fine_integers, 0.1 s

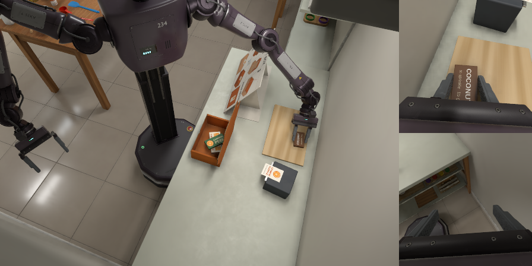R 301 -518 1066, 57 22 -79, 30 -95 -5, 110. L 543 532 828, 55 -42 -72, -61 -79 0, 48. Base. Camera 949 -187 1996, -47 21 -86, 42 91 -1
30052,-51786,106568,-28137,-4166,-9459,11000,54349,53227,82750,25665,-8734,10299,4826,0,0,0

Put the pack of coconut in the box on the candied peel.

30086,-51796,106546,-28132,-4166,-9470,11000,54448,53159,83841,25668,-8733,10295,4391,-7,-5,-4
